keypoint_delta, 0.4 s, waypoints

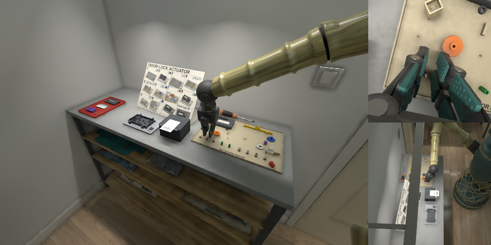R 118 442 590, 13 96 23, 87 0 -49, 16. Base. Camera 490, 0 55 83, 100 0 0

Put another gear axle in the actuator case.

R500507500514501492486501508 B500500500
